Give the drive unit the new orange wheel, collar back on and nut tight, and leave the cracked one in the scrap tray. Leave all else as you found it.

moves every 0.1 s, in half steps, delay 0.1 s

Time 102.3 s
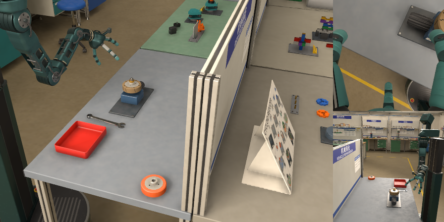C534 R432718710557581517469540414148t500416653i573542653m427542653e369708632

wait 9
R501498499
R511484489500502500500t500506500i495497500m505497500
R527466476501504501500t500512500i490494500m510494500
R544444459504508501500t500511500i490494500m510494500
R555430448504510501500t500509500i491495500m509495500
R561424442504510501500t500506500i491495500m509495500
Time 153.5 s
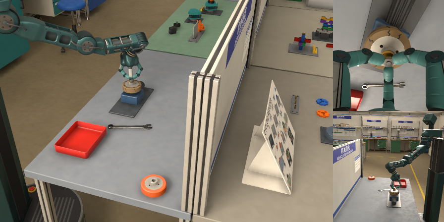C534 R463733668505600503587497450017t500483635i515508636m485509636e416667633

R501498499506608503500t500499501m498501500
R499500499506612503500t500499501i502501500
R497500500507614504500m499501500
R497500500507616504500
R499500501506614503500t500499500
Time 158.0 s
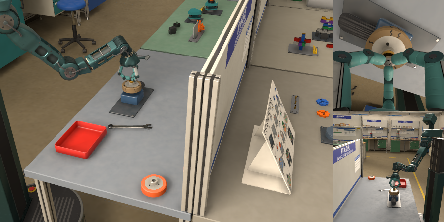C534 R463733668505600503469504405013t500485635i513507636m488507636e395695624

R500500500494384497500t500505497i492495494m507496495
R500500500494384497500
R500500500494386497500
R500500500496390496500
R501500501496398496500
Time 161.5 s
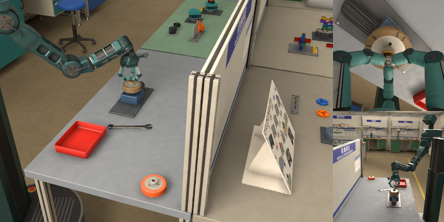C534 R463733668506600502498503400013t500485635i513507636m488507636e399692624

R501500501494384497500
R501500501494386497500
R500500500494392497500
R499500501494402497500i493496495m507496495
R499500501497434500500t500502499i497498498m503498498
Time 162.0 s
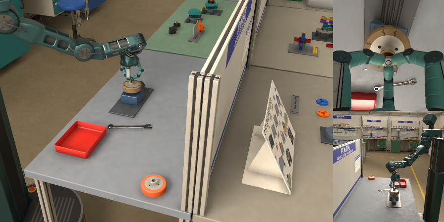C534 R463733668506600503584497445013t500485635i513507636m488507636e413674630

R499498501500472500500t500499500i500500501m499500500
Ri501501500
Rt500498500i502501500m499501500
R500502500500532500500t500497500i502501499m498501499
R500502500503572503500t500496500i503502499m497502499
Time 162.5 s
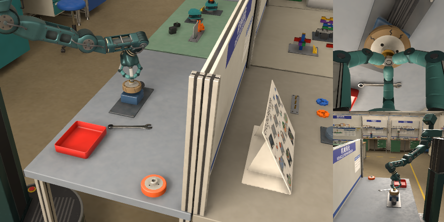C534 R463732668505600503592496462016t500483635i515508636m486508637e417665633

R499502499506600503500t500498500
R500500497506610503500i502501500m498501500
R499500499506614503500t500500501m498501501
R500498500507614504500t500499501
R499500501508614503500
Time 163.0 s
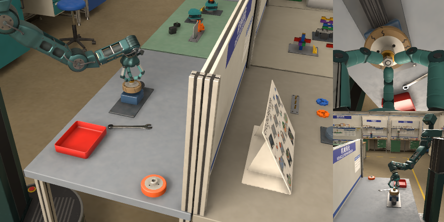C534 R463733668505600502525501403023t500480636i517510636m483510636e406685626

R499500501506614503500
R497500500506614503500t500505501i497498501m505497500
R499500501506614503500
R499500501504588501500t500505500i496498501
R500500500503546500500t500499500i496497500
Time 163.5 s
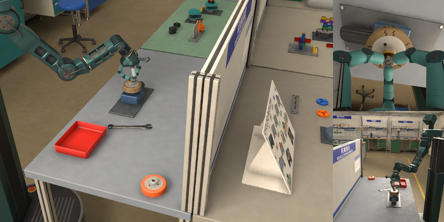C534 R463732668505600503431506428017t500483637i515509637m486508637e393697625

Rt500498499i495497499m500500499
Rt500502498i498499498m503498498
R500500500497474500500t500505497i495497496m506496496
R499502501496430499500t500507497i493496494m509495494
R500500500494398497500t500506497i492495494m509495494
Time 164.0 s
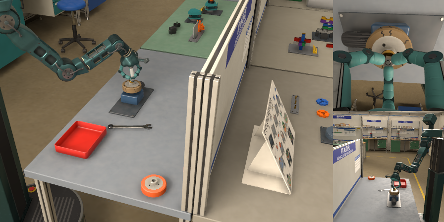C534 R463733668505600503432506427013t500484636i513507636m487507636e391697626

R500500500494386497500
R500500500494384497500
R500500500494384497500
R500500500494384497500
R500500500494384497500
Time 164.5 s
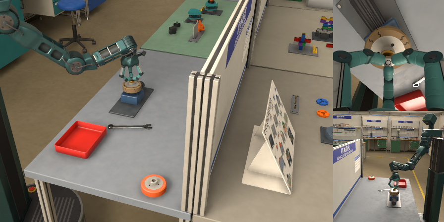C534 R463733668505600503527501404012t500485635i513507636m488507636e403688625

R500500500494388497500
R500500500494394497500
R499500501496410499500t500503498i495497496m506497496
R497500500499450499500t500501499i499499499m501499499
Rt500499500i501500500m499500500
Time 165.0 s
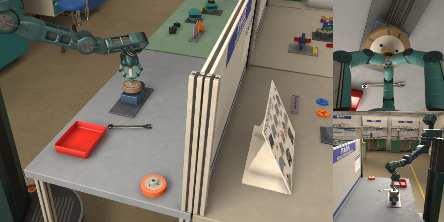C534 R463732668505600503592496462012t500485635i513507636m487507636e416667633

R497500500t500498500i501501500m499501500
R499500501500514500500t500497500i502501500m498501500
R500500500501550501500t500497500m498501499
R501502499504586501500t500497500i503502499m497502499
R500502497506606503500i502501500
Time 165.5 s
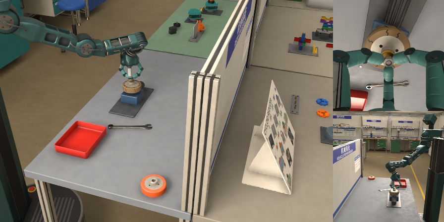C534 R463732668506600503582497443019t500482635i515509636m485509636e415670632

R499500499507612504500i503501500m497502500
R497498500507614504500t500499501
R497500500507616504500
R499500501506614503500
R499500501506614503500t500503500i498499500m502499500
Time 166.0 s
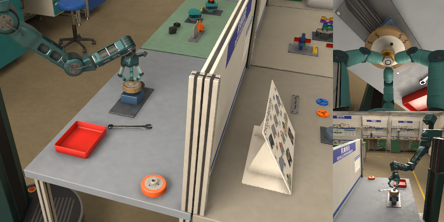C534 R463732668505600503494503400025t500480636i518510636m482511636e401690625

R499500501506614503500t500505500i496498500m504498500
R500500500507608501500t500505500
R501500501506568500500t500499500i496498500m504498500
R499500501503526500500i496498500m504498500
Ri496498500m504498500
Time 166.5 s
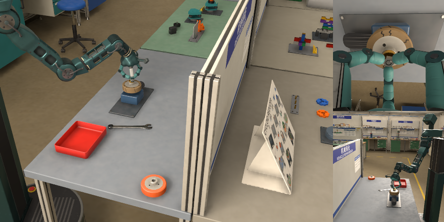C534 R463732668506600504423507436016t500483636i514508637m486508636e391698626

Rt500499500i499500499m500500501
Rt500503499i497498497m503499498
Rt500506497i494496495m506497495
Rt500507496i491495493m508495493
Ri492495494
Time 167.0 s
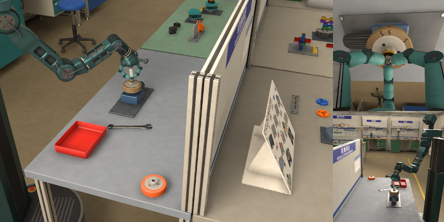C534 R463732668506600504423507437013t500484635i513507636m488507636e391698626

R500500500497476500500t500503498m507496495
R500500500493430499500
R500500500494398497500
R500500500494386497500
R500500500494384497500
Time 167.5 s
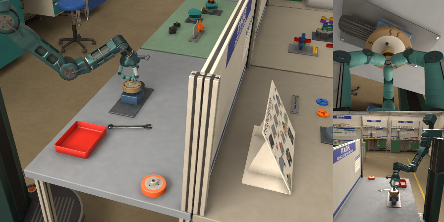C534 R463732668505600503465504406013t500484634i513507636m488507635e395695625

R500500500494384497500
R500500500494384497500
R500500500494384497500
R499500501494388497500
R499500501494394497500
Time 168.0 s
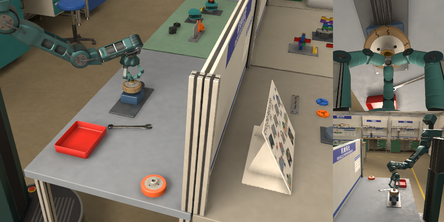C534 R463732668506600503564499423012t500485634i513507636m488507635e409681627

R499500501496410499500t500502500i494497497m505498497
R499500501499450499500t500501500i499499499m501499499
Rt500499500i501500500m499500500
Rt500498500i501501500m499501500
R499500501500514500500t500497500i502501500m498501500
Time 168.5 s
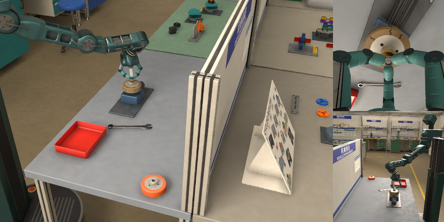C534 R463732668505600504593496464014t500484634i514508636m487508636e416665633

R500502500501552501500t500497500i502501500m498501500
R501502499504588501500i502501500m498501500
R500500497506606503500
R499498499507612504500i502501500m498501500
R497500500507614504500t500500501m498501500
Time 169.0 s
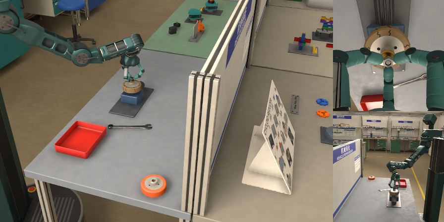C534 R463732668506600503554499416020t500481634i516509636m484509636e410679628

R497502500507614504500t500499501
R500500500506614503500t500499501i501501500
R500500500506616503500t500502501i498499500m502499500
R499500501506614503500t500504501i496498500m504498500
R499500501506606503500t500504501
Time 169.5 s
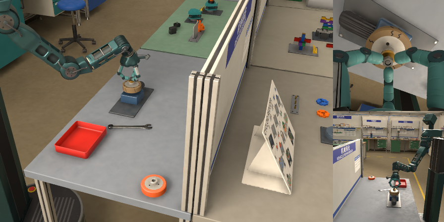C534 R463732668505600503454505411021t500481636i517510636m484510636e396694624

R499500501504568501500t500499500i496498500m504498500
R499500501501528499500t500498500i496498500m504498500
R500500500i500500499m504498500
R500500500500492500500t500503499i497498498m502499498
R500502500497454500500t500506497i494497495m505497495
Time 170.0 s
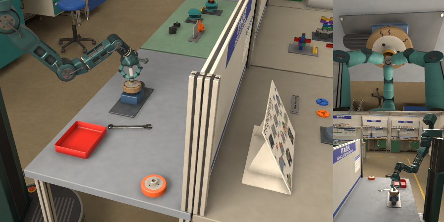C534 R463732668506600503423507437016t500482636i514508637m487507637e391698626

R501502499493412499500t500507496i491495494m507496493
R501500499494390497500t500504498i494497496m504497497
R500500500494386497500i494496496m505497497
R501500501494386497500t500504498i493496495m506497496
R501500501494386497500i492495494m507496495
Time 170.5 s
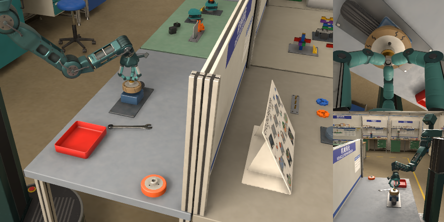C534 R463732668506600502494503400013t500484635i513507636m488507635e398693624

R501500501494388497500
R501500501494388497500
R500500503494388497500
R499500501494394497500
R499500501497432500500
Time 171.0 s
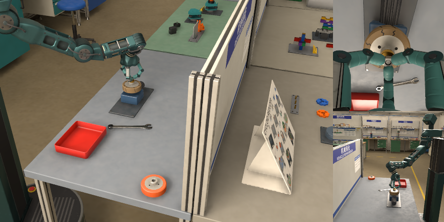C534 R463732668506600503582497442012t500485635i513507636m488507635e412675630

R497500500500472500500
hold
hold
R499498501499508501500
R499494501497518503500
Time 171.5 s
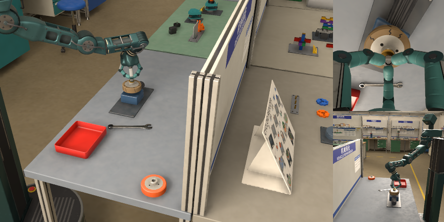C534 R463732668505600504592497461012t500485635i513507636m488507635e416667633

R499488501497528503500i491496494
R499486501497536503500i491496494
R500484500499538504500t500503499i493497495m506497496
R501486499499538504500t500502499i494498496m505498497
R501490499499532504500i494498496m505498497
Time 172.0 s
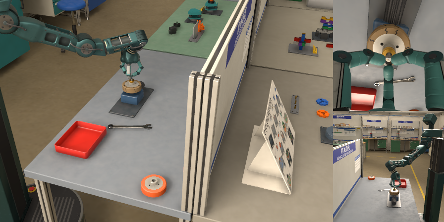C534 R463728668502600501578499438012t500485635i512507636m488507635e415670632

R500492500500522503500i494498496m505498497
R501494501501512501500i494498496m505498497
Ri494498496m505498497
R500500500500500500500i494498496m505499497
Ri494498496m505499497
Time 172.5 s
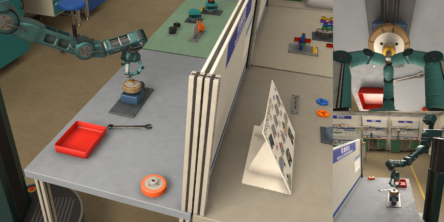C534 R463727669500600501569501427012t500485636i512507635m488507635e414672630

Ri494499497m504499498
R496498499500508500500t500501499i495499497m504499498
R489494497500516500500i495499497m503499498
R480492497500526500500i496499498m503499499
R475488497500534500500i496500498m503500499
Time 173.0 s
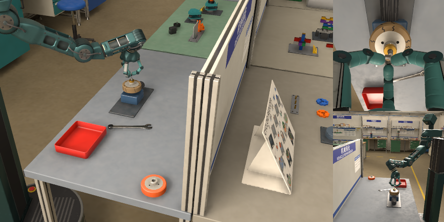C534 R461726668500600500563500422012t500484636i512507635m488507635e412675629

R472490497500538500500i497500498m503500499
R472494497500538500500t500501499i497500498m502500498
R472500497500538500500i497500499m502500499
R472504497500538500500i497500499m502500499
R469506497500538500500i497500499m502500499
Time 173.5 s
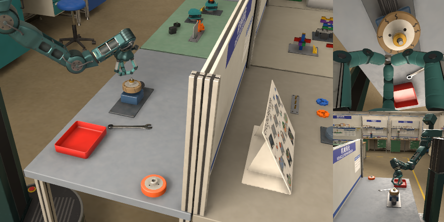C534 R454725667500600500533500406012t500484636i512507635m488507635e403688626

R462508496500538500500i497500499m502500499
R453516496499538501500i497500498m502500499
R446526494499536501500i497500498m502500499
R434544493500524500500i497500499m502500499
R422560490i497500499m502500499
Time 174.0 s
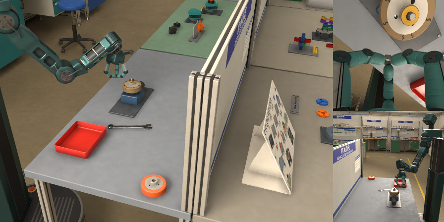C534 R442729666500600500500500400012t500484636i512507635m488507635e391699623

R424570492500490500500i497500499m502500499
R434570493500474500500i497501499m502500499
R443568494500464500500i497501499m502500499
R452566497500460500500i497501499m502500499
R460568497499462501500i497501499m502500499
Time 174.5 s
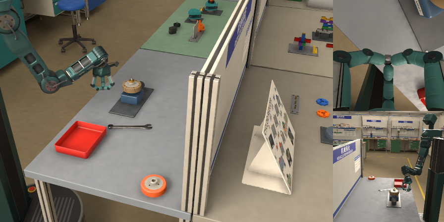C534 R424747664501600500518500402012t500484636i512507635m488507635e373709617

R465570496500466503500i497501499m502500499
R476566496501478501500i497501499m502500499
R489558497501490499500i497501499m502500499
R497540500i497501499m502500499
R500522500i497501499m502500499
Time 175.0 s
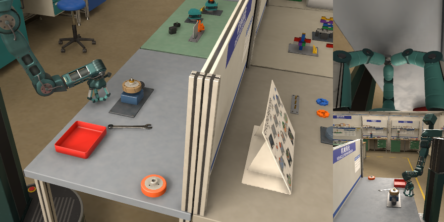C534 R418764664500600500538500407012t500484636i512507635m488507635e368711614

R501510501500500500500i498501499
Ri497501498m503499499
Rt500502499i497500498m503499499
Ri496500499m503499499
Ri497500499m502499499
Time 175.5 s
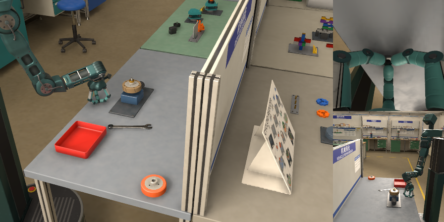C534 R418765664501600501538500407012t500484634i512507635m488507635e368711614

Rt500501500i499500500m501500500
Rt500499500i501500500m499500500
Rt500498500i501501500m499501500
Rt500497500i502501500m498501500
Rt500497500i503501500m497501500
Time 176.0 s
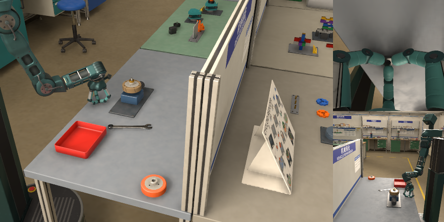C534 R418766664500600500538500407015t500483634i513508635m487508635e368711614

Rt500496500i504502500m496502500
Rt500497501i504502501m496502501
Ri504502501m496502501
Rt500499501
R500496500t500498501i503502501m497502501
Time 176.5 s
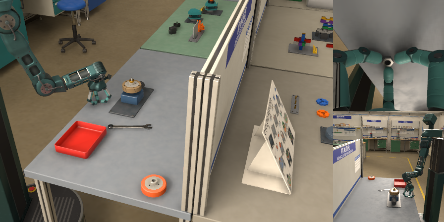C534 R418766664500600500538500407025t500479635i518510635m482510636e368711614

R500476500t500494501i505503501m495503501
R501456499501500499500
R508450500508502491500
R513454499516504482500i502501500
R516460499520506475500
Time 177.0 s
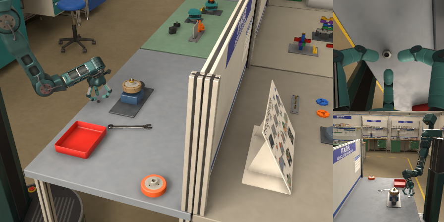C534 R419757664504600504537502407036t500473636i523513637m477513637e367711614

R518464499524506470500
R520468500525506472500
R523470500524508470500
R524472501524508470500
R524474501524508470500
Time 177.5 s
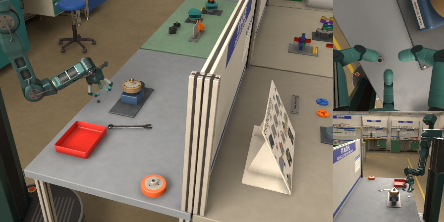C534 R425748664531592524533513407038t500473636i524514637m477513637e357714607

R525472500524508470500
R528468500524508470500
R535464501525508472500
R544460504524510473500
R561452507517514486500
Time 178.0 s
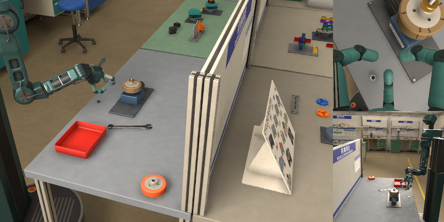C534 R434739665555574540531526409038t500473636i524514637m477513637e348715603

R574446508508516500500
R569452510497514517500
R557466508489512528500
R544474507483508534500
R535480504480506534500
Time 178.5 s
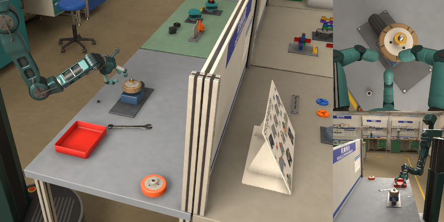C534 R450728667552579533517528406038t500473636i524514637m477513637e363712609

R530484504480506534500
R530488504482506533500
R530490504482506533500
R528490506482506533500
R527494504480506534500
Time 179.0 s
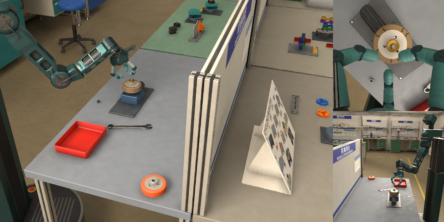C534 R458725668526595515505515401038t500473636i524514637m477513637e386703618

R525498503482506533500
R523506503485504530500
R518516504487504524500
R510534501492502514500
R503550500
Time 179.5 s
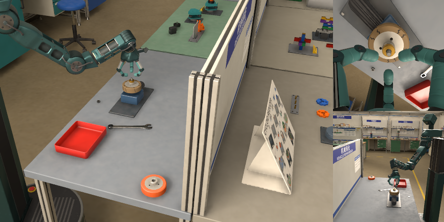C534 R463727668501600500499500400038t500473636i524514637m477513637e403688626

R497548500
R499534501t500504500i497499500m503498500
R500518500t500506500i496497500m505497500
hold
Rt500504500i496497500m505497500
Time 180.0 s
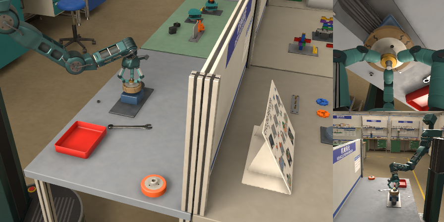C534 R463736668500600500499500400030t500477636i521512637m480512637e403688626

Rt500503500i496497500m505497500
R500500500t500503500i496497500m501500499
Rt500499499i499499499m502499498
Rt500501498i497498497m505497496
Rt500502497i495497496m507496496
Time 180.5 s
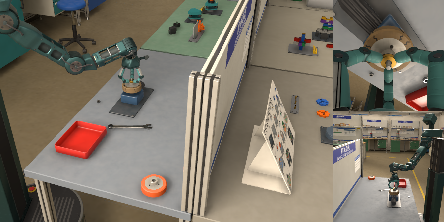C534 R463736668500600500499500400025t500479636i518510637m482510637e402689626

Rt500503498m505497497
Ri496498498
R500498500t500502499
R500494500
R500486500
R500472500
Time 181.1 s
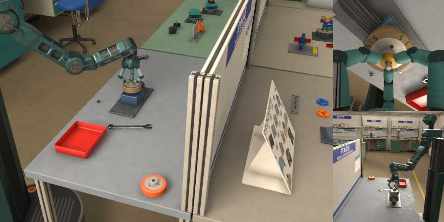C534 R463736668500600500499500400024t500479636i518510636m483510636e402689626

R500462500
R500464500
R500474500
R500486500
hold
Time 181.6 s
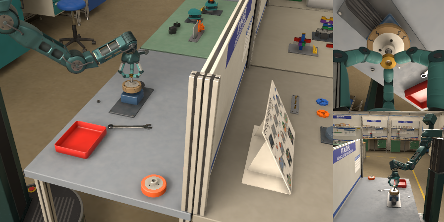C534 R463728668500600500499500400024t500479636i518510636m483510636e404687626

hold
R473492518
R446488540
R427506554
R421532554
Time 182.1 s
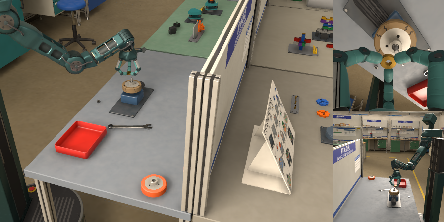C534 R458726672500600500499500400024t500479636i518510636m483510636e401689628

R422556550
R431572544
R441584537i496497497m504497498
R446588531
R452592526i496496497m504496498
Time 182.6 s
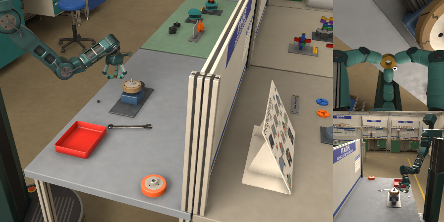C534 R439741685500600500499500400024t500479636i518510636m483510636e386699630

R459592521t500503499i495496497m505496497
R476580513i495496496m506495496
R489564506t500504498i495496496m506495496
R499542501i495496497m506495496
R500524500i495496497m506495496
